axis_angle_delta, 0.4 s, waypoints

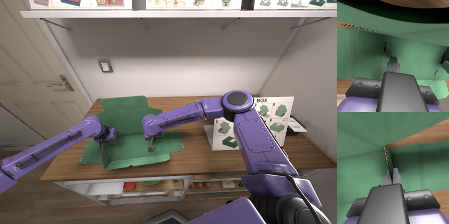R 518 -66 30, 28 -5 -96, -17 -99 0, 6. L 556 147 44, 18 -20 -96, -19 -97 16, 0. Base. Head -18 43. Camera 128 -26 610, 70 -23 -68, -31 -95 0

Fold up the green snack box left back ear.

right position: 0.1 0.0 -0.4; rotation: 0.03 0.99 0.10 1.1; gripper: 0.6
left position: 4.7 9.3 -0.2; rotation: -1.00 0.07 0.05 16.6
base: 0.0 0.0 0.1
